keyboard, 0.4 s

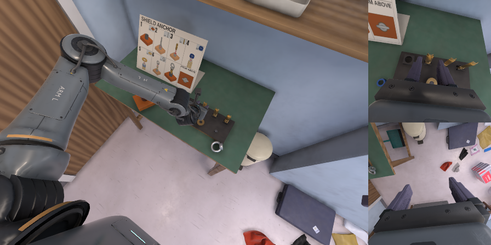R 524 438 -56, 0 100 2, 85 1 -53, 94. L 91 651 384, 39 68 62, 84 0 -54, 39. Base. Head 33 66. Camera 771, 0 91 41, 100 0 0

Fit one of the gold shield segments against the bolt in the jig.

L> d12 f16 w16
